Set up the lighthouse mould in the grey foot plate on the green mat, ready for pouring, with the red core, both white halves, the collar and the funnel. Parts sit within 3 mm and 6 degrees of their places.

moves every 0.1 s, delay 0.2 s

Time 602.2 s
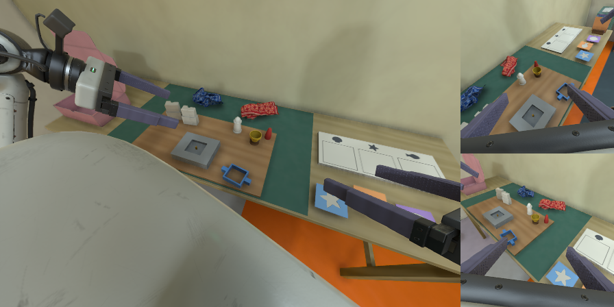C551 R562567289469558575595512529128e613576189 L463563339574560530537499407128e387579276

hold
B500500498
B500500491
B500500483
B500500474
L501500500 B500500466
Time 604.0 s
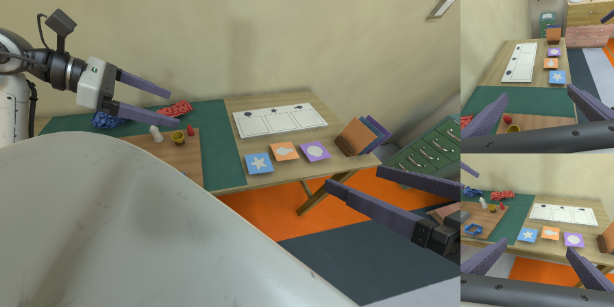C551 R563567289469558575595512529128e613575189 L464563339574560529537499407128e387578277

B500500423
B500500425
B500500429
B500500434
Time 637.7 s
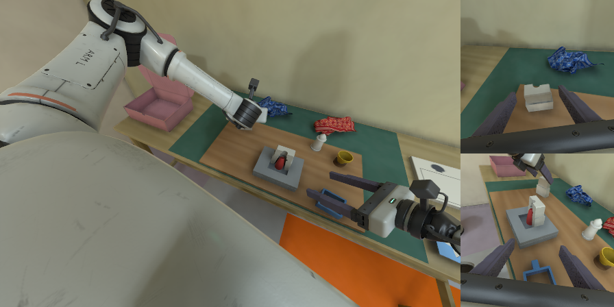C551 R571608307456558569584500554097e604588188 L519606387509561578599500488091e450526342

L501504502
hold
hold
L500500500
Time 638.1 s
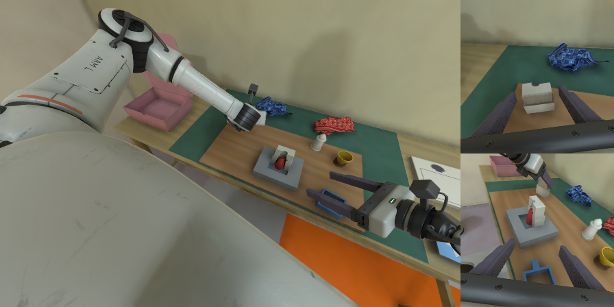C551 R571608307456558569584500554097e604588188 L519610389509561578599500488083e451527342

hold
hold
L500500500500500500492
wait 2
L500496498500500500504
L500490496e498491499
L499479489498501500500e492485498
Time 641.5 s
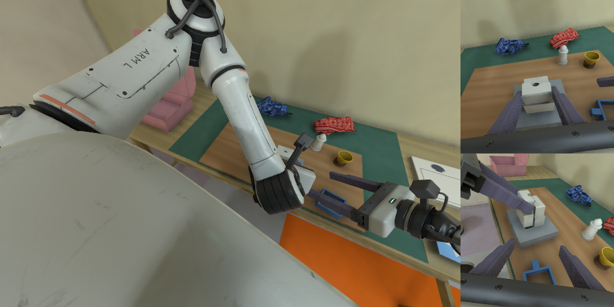C551 R571608307456558569584500554097e604588188 L545600327535561571590500456060e487520332

L500502501
L500503501
L500504500
L500505500
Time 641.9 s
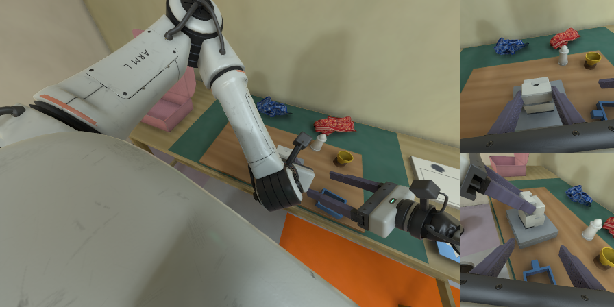C551 R571608307456558569584500554097e604588188 L546601327535561571590500456060e486520332

L500506500
L500505500
L500504500
L500504499
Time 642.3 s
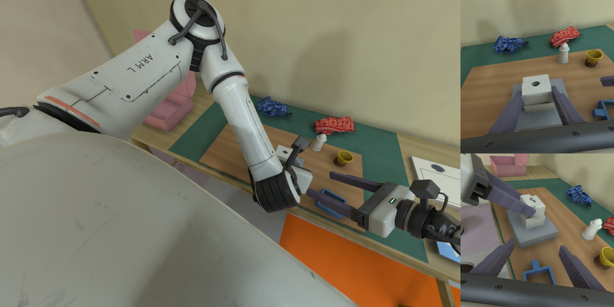C551 R571608307456558569584500554097e604588188 L546604327535561571590500456060e487522332

hold
L500500500
hold
hold
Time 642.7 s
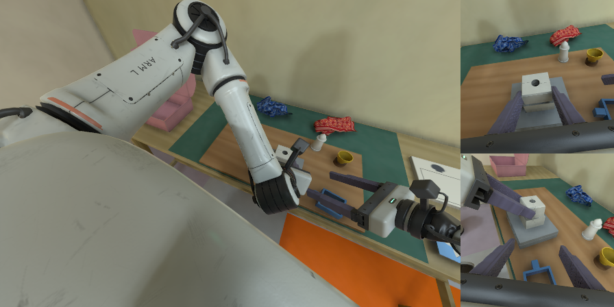C551 R571608307456558569584500554097e604588188 L546605327535561571590500456060e488523332

L500500500500500500520
hold
hold
hold
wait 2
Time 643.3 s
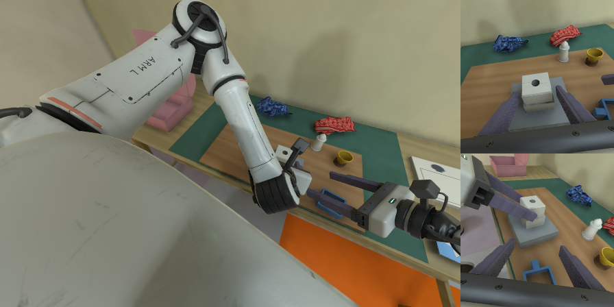C551 R571608307456558569584500554097e604588188 L546605327535561571590500456080e488523332

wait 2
R501492500500498500500 L499495497e501494498
R503484498500496500500 L497489496
R512477492500492500500 L497478499500503500500
R521475485501487500500 L499469505499505501500
R529489477501483500500 L502467519499506501500
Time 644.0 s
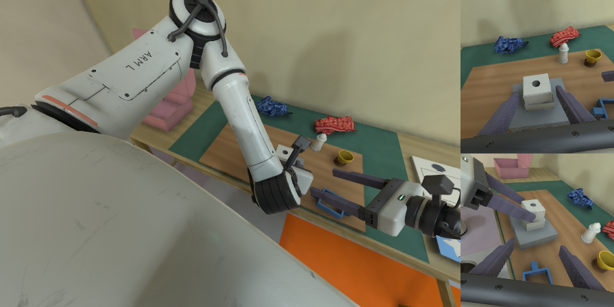C551 R573601305451558565580500559097e607584190 L545599326537561570589500454080e485518333

R532510474500482500500 L505468533500507500500e453474509
R523530481500486501500 L506470541501507499500e450478507
R512542489500490500500 L505470543502507498500e451484504
R503538495 L505471541503507498500e455490503
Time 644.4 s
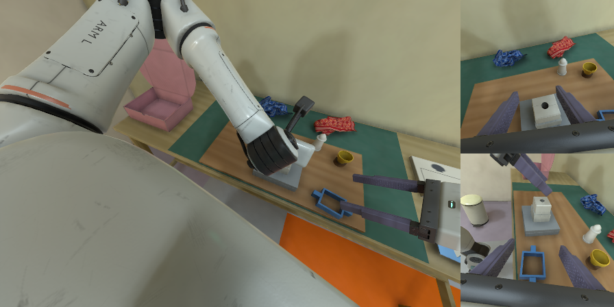C551 R585604296437557553564500577097e610581189 L546585339543561566584500445080e466508336

R499524499500498499500 L504473538503507498500e461494501
R499512500 L503480527503506498500
L501487516502504498500
R500501500499500500500 L501494507
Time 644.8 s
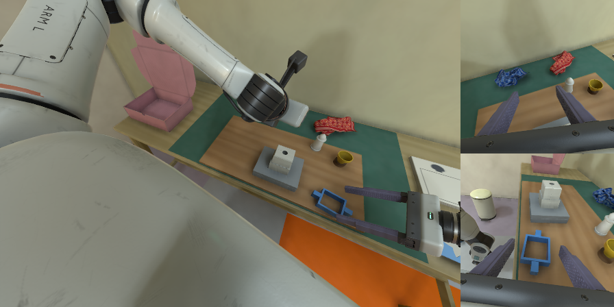C551 R586616295434557549560499580097e608584190 L548574355552557564578500437080e449505336

hold
hold
L500500500
R499500501
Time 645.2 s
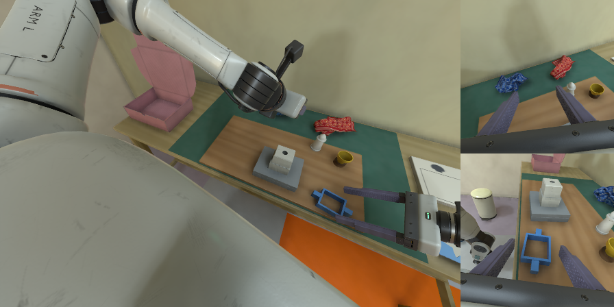C551 R586616295434557549560500580097e607584190 L548573357553556563577500436080e447505336

R495506505
R490512508
R490513508
R492510506501500500462
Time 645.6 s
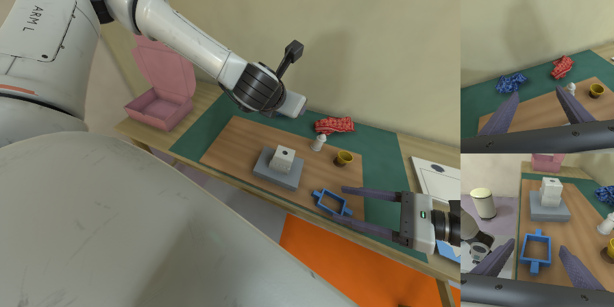C551 R584618296434557549559500580097e606585192 L548573357553556563577500436080e447505337

R495506503
R499503501
hold
hold
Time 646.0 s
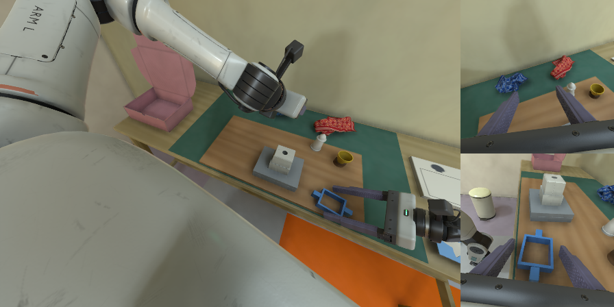C551 R581622298434557549559500580080e605587193 L548573357553556563577500436080e447505337

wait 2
R500500500500500500493
hold
R500500500500500500504
hold
R500499500500500500505
R500495500
R500488501
R498475503
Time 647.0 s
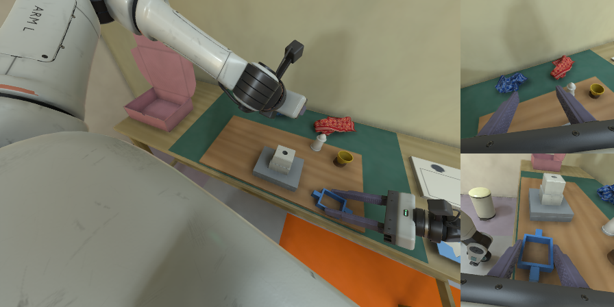C551 R581621298434557549559500580065e605587193 L548573357553556563577500436080e447505337

R495463505500499500500
R491457509500498500500
R485456515500497500500
R476462522500496501500e501494533
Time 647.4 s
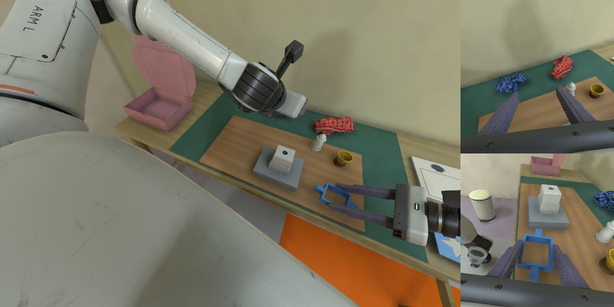C551 R580609300434557549559499581065e609583196 L548573357553556563577500436080e447505337

R469471528500496501500e496497539
R465481533500496500500
R463487535500496500500
R461493535501496500500
